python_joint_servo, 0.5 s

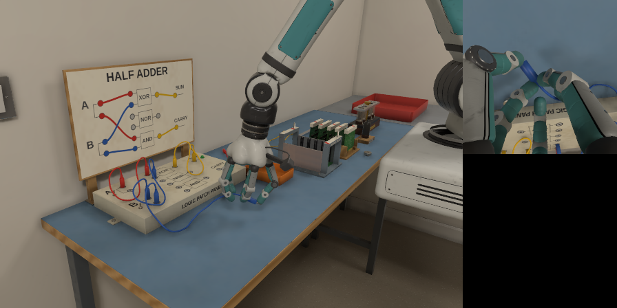R joints -30 23 127 0 22 -1, 450 226 65, 13 7 -99, 84 52 15, 51, tips 0 -44 147, 9 -5 147, 16 23 147, -16 23 146, -8 -4 147. Torso joints 714. Base. Camera 28 830 440, 56 -75 -35, -80 -61 1
arm.servo_j([-0.524, 0.393, 2.212, 0.001, 0.385, -0.024])
arm.gripper.move(0.051)
arm.move_thumb(0.000, -0.044, 0.147)
arm.move_index(0.009, -0.005, 0.147)
arm.move_middle(0.016, 0.023, 0.147)
arm.move_ring(-0.016, 0.023, 0.146)
arm.move_little(-0.008, -0.004, 0.147)
torso.move(0.714)
base.move(0.000, 0.000, 0.000)

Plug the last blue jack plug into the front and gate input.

arm.servo_j([-0.525, 0.384, 2.212, 0.000, 0.395, -0.023])
arm.gripper.move(0.056)
arm.move_thumb(0.000, -0.051, 0.145)
arm.move_index(-0.002, 0.005, 0.141)
arm.move_ring(-0.017, 0.023, 0.146)
arm.move_little(0.000, 0.005, 0.142)
